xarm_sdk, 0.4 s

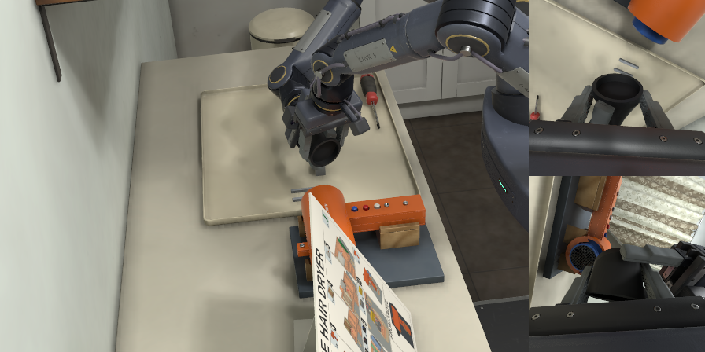R 494 -34 892, -19 98 -8, -40 0 92, 63. L 495 -32 900, 13 -30 -94, 93 37 1, 63. Base. Camera 617 1322 1810, -1 -81 -58, -99 7 -9
right.set_servo_cartesian([494.0, -34.4, 891.9, 95.0, 23.0, -167.3])
right.set_gripper_position(486)
left.set_servo_cartesian([495.0, -32.1, 899.5, 179.6, 19.2, 111.5])
left.set_gripper_position(485)
base.move(0.0, 0.0, 0.0)

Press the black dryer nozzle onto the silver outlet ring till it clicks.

right.set_servo_cartesian([494.1, -34.4, 891.9, 94.9, 23.0, -166.9])
right.set_gripper_position(571)
left.set_servo_cartesian([495.0, -31.8, 899.7, 179.5, 19.3, 111.4])
left.set_gripper_position(404)
